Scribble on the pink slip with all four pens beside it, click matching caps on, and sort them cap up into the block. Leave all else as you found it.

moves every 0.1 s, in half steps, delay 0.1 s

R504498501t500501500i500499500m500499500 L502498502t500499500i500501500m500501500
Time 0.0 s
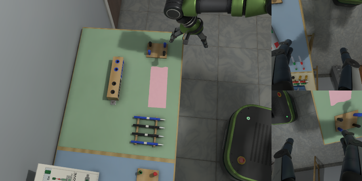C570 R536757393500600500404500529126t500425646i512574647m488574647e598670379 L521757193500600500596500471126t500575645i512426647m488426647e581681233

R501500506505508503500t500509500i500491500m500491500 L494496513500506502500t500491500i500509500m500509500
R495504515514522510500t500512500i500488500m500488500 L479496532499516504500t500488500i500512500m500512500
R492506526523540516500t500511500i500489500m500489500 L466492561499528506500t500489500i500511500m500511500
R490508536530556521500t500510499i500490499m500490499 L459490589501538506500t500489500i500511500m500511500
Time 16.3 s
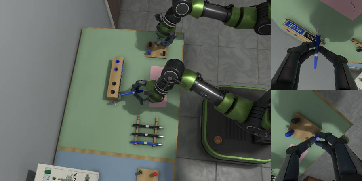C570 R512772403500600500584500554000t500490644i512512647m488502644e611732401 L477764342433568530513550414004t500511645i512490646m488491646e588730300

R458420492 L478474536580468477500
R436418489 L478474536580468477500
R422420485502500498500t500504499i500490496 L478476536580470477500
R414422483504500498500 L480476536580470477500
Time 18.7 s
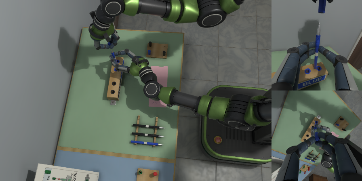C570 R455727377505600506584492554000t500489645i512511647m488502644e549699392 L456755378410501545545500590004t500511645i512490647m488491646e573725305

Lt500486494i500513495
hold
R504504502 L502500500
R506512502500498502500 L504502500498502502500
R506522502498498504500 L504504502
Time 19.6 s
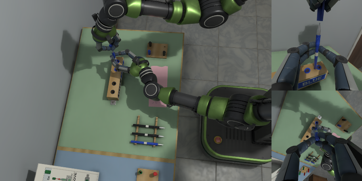C570 R456733378503600505584495555000t500489645i512511647m488502644e552702392 L456757378411500546546501589004t500511645i512490647m488491646e572725305

R502528500
R502524500i500490495
R504520500
R502514500t500502499i500495498
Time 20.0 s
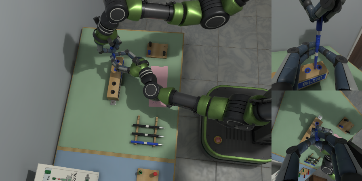C570 R456738378502600505584495555000t500489645i512511646m488502644e553703392 L456757378411500546546502589004t500511645i512490647m488491646e572724305

Rt500501500i500501501
Rt500499500i500502501m500502500
Rt500497500i500503500m500503500
Rt500496499i500503499m500505500
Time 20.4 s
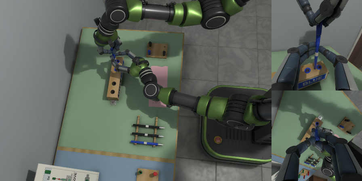C570 R456739378502600505584495555004t500488645i512513647m488503644e553703392 L456757378411500546546502589004t500511645i512490647m488491646e572724305

Rt500492500i500507500m500511502
Rt500494500i500505500m500512502
Rt500496501m500511502
hold
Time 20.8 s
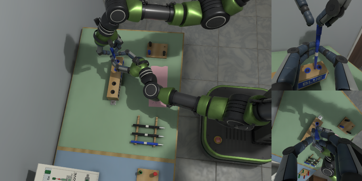C570 R456739378502600505584495555019t500481645i512519647m488515645e553703392 L456757378411500546546502589004t500511645i512490647m488491646e572724305

Rm500504501
R502492500
R502484500
R502476500
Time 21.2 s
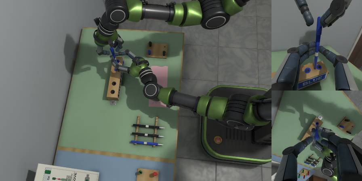C570 R456738378502600505584495555022t500480646i512519647m488518646e553703392 L456757378411500546546502589004t500511645i512490647m488491646e572724305

R504468500
R510468508496500502500
R524474524492500504500
R530486532490500504500
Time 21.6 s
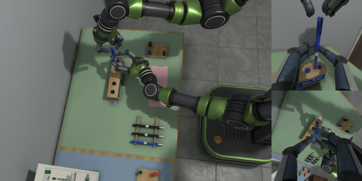C570 R457733379501600504584497555022t500480646i512519647m488518646e553704393 L456757378411500546546502589004t500511645i512490647m488491646e572724305

R522496524
R512506512
R504510502
R502516500 L502498498
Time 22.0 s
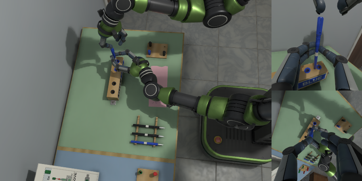C570 R459733382500600500584500555022t500480646i512519647m488518646e556706395 L456757378411500546546502589004t500511645i512490647m488491646e572724305

R502516500
R504516500 Li500513494
R504520502t500499500
R504520502t500498501
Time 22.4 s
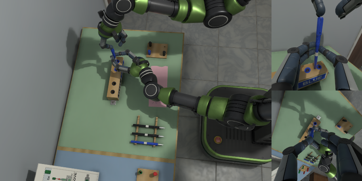C570 R459735382499600500584501555019t500482644i512519647m488518646e556707396 L456757378411500546546502589004t500512645i512491647m488491646e572724305

Rt500497501 L500498500
R504512500t500496502
R504500500t500495502
R504486502t500495503
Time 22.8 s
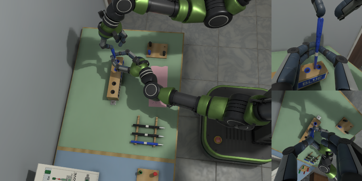C570 R459735382499600500584501555020t500482644i512519647m488518646e556707396 L456757378411500546546502589004t500512645i512491646m488491646e571724305

R504472502t500495502
R502468500t500496502
R504474500t500501500
R504486498t500502499
